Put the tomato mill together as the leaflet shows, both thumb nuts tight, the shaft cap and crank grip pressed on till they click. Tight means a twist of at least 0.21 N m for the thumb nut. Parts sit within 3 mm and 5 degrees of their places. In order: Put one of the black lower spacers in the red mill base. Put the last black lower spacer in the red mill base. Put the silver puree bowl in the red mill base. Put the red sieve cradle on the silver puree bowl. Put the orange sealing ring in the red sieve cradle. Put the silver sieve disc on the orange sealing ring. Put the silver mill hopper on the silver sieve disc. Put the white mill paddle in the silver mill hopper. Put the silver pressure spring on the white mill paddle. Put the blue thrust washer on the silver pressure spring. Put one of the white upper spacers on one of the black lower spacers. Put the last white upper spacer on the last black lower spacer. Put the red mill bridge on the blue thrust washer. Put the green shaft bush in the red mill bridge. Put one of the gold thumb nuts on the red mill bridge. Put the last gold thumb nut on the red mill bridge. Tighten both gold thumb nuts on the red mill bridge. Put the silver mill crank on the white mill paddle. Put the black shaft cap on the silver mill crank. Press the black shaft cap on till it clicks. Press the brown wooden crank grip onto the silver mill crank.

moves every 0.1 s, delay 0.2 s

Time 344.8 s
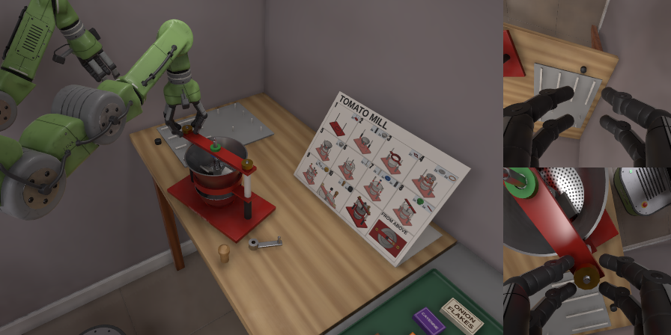C541 R453645464500600500405500470026t518479647i518521646m482521647r482479646e426588392 L390624501522595522427501568029t519523646i518477647m482477646r482523647e347608430

Rt500505500i500496500m500495500r500505500
Rt500505500i500496500m500495500r500505500
Rt500505500i500496500m500495500r500505500
Rt500505500i500496500m500495500r500505500
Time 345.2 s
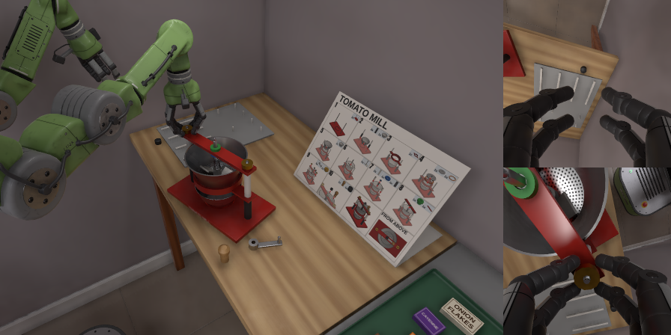C541 R453645464500600500405500470014t518486647i518516646m482515647r482485647e426588392 L390624501522595522427501568029t519523646i518477647m482477646r482523647e347608430

Rt500505500i500496501m500498500r500500499
Rt501500500i500496501m500500499
Ri500495500m500500499r500499499
Rt500499499i500497499
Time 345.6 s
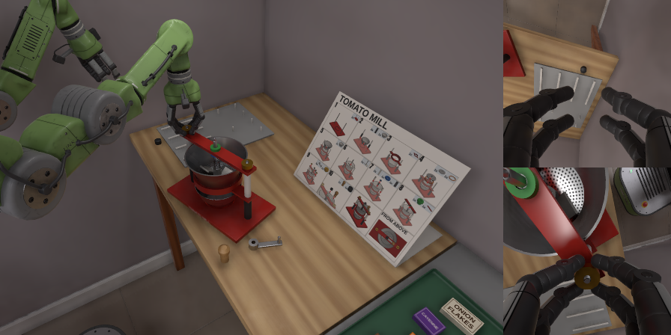C541 R453645464500600500405500470005t518491647i518512646m482512647r482488647e426588392 L390624501522595522427501568029t519523646i518477647m482477646r482523647e347608430

R499499498500503500500t500512495i500485493m500484494r500515494
R500499498500518500500t500522489i500473484m500472485r500528486
R500499499500535500500m500472485r500528486
R500499498500543499500t499518490i500475485m500472484r500528485
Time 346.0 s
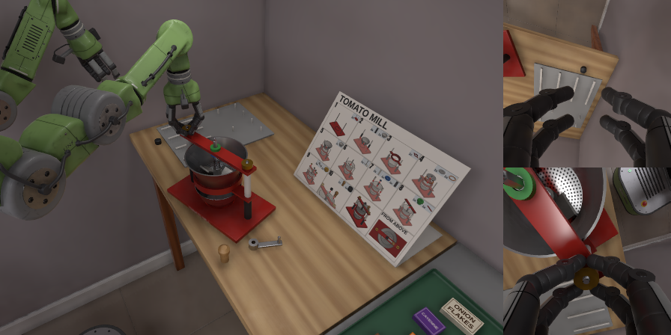C541 R452645464500600500403500475000t519494645i518506645m482509646r482488646e426588392 L390624501522595522427501568029t519523646i518477647m482477646r482523647e347608430

R500498497500544499500t499520488i500472482m500473483r500528483
R500498497501545500500t499516491i500477486m500477486r500523486
R500497497501545500500t499521488i500475483m500473483r500524484
R500497497500545500500t498525485i500474482m500469480r500524483
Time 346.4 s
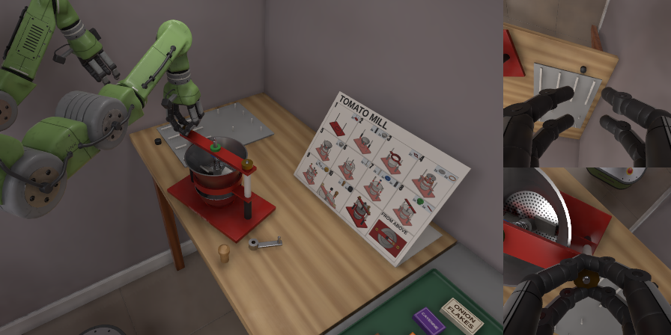C541 R452645465500600500406500535000t520495645i518500643m482505644r482498643e426592392 L390624501522595522427501568029t519523646i518477647m482477646r482523647e347608430

R500497497500542500500t498527483i500473480m500466477r500525481
R500497497501527500500m500465476
R500498497501511500500
hold
